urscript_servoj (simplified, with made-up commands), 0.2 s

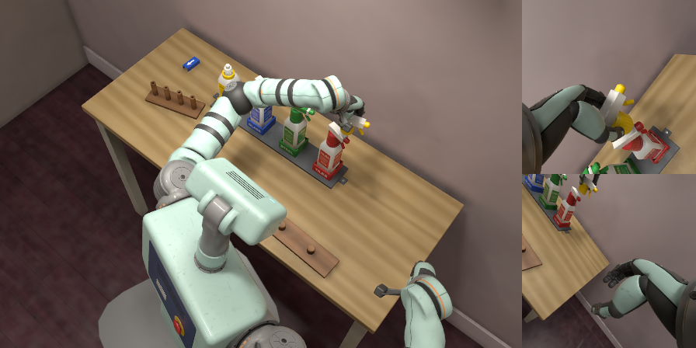R joints 78 101 -31 124 132 -87 48, 430 -263 305, 0 0 -100, 87 50 0, 40, tips 12 13 105, 20 65 106, 6 66 105. L joints 87 54 -35 100 108 -136 111, 583 182 283, 0 0 -100, -98 -17 0, 29, tips 12 -17 104, 20 -58 105, 5 -59 105. Torso joints 180. Base. Camera -49 -415 1385, 27 45 -85, 86 -51 0
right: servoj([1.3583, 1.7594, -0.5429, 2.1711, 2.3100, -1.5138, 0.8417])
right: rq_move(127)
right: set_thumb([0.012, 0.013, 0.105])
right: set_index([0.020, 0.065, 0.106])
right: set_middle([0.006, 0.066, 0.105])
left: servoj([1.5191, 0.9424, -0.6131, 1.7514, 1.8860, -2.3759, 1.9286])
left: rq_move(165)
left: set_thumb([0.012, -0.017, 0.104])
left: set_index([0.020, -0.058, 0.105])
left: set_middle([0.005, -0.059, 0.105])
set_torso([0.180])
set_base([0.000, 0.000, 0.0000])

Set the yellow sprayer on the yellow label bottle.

right: servoj([1.3699, 1.7500, -0.5444, 2.1764, 2.3082, -1.5265, 0.8599])
right: set_thumb([0.013, 0.012, 0.105])
left: servoj([1.5117, 0.9500, -0.6058, 1.7574, 1.8871, -2.3723, 1.9245])
left: rq_move(212)
left: set_thumb([0.013, -0.034, 0.100])
left: set_index([0.019, -0.050, 0.103])
left: set_middle([0.005, -0.050, 0.103])
set_base([-0.009, 0.027, 0.0001])
